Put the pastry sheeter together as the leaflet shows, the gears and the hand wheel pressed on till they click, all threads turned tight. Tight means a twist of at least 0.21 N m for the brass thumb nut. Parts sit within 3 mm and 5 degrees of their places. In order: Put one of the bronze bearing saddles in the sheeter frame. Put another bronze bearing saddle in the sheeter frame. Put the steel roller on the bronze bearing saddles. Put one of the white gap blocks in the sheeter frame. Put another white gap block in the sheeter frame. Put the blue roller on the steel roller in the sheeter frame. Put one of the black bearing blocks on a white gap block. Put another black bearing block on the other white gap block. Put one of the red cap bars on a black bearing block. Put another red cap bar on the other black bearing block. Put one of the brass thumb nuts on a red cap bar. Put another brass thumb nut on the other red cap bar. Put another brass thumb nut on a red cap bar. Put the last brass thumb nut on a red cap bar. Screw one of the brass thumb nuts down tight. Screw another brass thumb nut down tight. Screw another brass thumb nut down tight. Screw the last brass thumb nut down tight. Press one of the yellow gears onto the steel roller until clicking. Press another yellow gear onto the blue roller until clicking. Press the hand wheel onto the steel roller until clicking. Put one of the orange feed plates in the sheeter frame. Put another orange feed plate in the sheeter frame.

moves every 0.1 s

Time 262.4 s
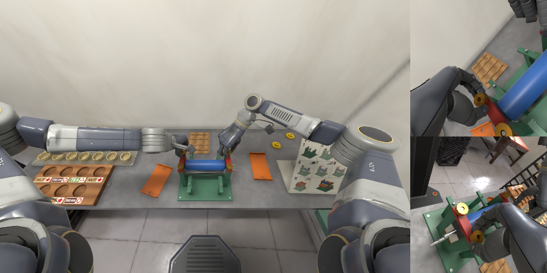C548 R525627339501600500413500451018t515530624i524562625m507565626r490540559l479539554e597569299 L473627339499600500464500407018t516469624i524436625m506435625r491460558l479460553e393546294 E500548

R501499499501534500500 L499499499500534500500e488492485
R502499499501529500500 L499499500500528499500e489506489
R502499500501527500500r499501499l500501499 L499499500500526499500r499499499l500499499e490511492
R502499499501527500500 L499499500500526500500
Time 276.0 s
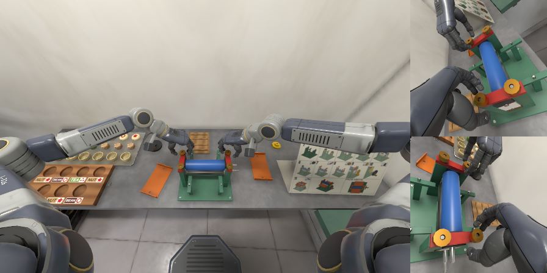C548 R525628339501600500413501549040t515519624i524574626m506574625r490540566l478540559e609550286 L472628339499600500402499480040t515481624i524425625m506426626r490460566l479461559e387566289 E500548

R500499499500472501500 L500500499500473500500
R500499499500472501500e496526507 L500499499500473500500
R500500499500472500500 L500499498500473500500e502470501
R500499499501472499500 L500499498500473500500e507465505
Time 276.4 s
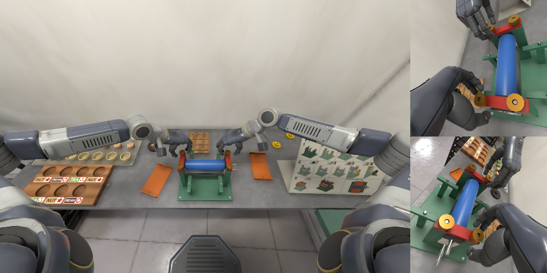C548 R525627339500600500400500510040t515519624i524574626m506574625r490540566l478540559e608562289 L472627339499600500418499443040t515481624i524425625m506426626r490460566l479461559e385554288 E500548

R499499499501473500500 L501500498500472499500
R500500499500473500500 L501500498500472499500
R500500500500472500500 L501499499500471500500
R500500500500466499500e473503524 L501499499500466500500e510517515
